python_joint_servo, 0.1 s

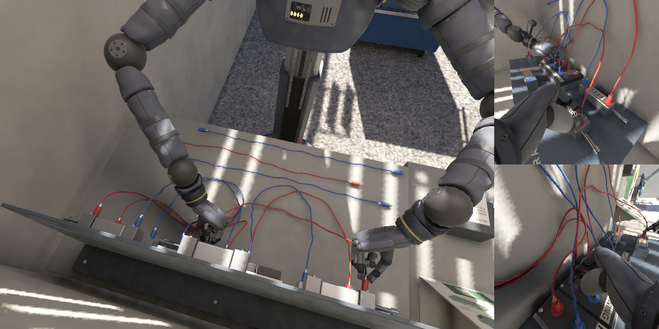R joints 65 37 -102 78 69 -15 -69, 633 -151 67, 74 -9 -66, -15 95 -29, 0, tips 17 40 124, 16 58 126, 7 45 63, -10 42 56, -22 42 51. L joints 48 49 -54 89 78 -47 -97, 641 235 196, 75 6 -65, 18 94 30, 0, tips 18 -36 124, 16 -55 127, 6 -44 65, -10 -42 58, -21 -41 52. Torso joints 865. Base. Camera 779 11 848, -46 -13 -88, -24 97 -1
right.servo_j([1.139, 0.651, -1.784, 1.358, 1.196, -0.259, -1.205])
right.gripper.move(0.000)
right.move_thumb(0.017, 0.040, 0.124)
right.move_index(0.016, 0.058, 0.126)
right.move_middle(0.007, 0.045, 0.063)
right.move_ring(-0.010, 0.042, 0.056)
right.move_little(-0.022, 0.042, 0.051)
left.servo_j([0.829, 0.847, -0.939, 1.554, 1.354, -0.828, -1.700])
left.gripper.move(0.000)
left.move_thumb(0.018, -0.036, 0.124)
left.move_index(0.016, -0.055, 0.127)
left.move_middle(0.006, -0.044, 0.065)
left.move_ring(-0.010, -0.042, 0.058)
left.move_little(-0.021, -0.041, 0.052)
torso.move(0.865)
base.move(0.000, 0.000, 0.000)

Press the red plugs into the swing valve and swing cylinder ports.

right.servo_j([1.107, 0.684, -1.733, 1.418, 1.067, -0.291, -1.111])
right.gripper.move(0.007)
right.move_thumb(0.015, 0.029, 0.124)
right.move_index(0.016, 0.064, 0.125)
right.move_middle(0.007, 0.044, 0.072)
right.move_ring(-0.010, 0.041, 0.062)
right.move_little(-0.022, 0.041, 0.057)
left.servo_j([0.812, 0.879, -0.935, 1.612, 1.336, -0.820, -1.662])
left.gripper.move(0.001)
left.move_thumb(0.019, -0.034, 0.124)
left.move_index(0.016, -0.056, 0.127)
left.move_little(-0.021, -0.041, 0.053)
base.move(0.001, 0.000, 0.000)
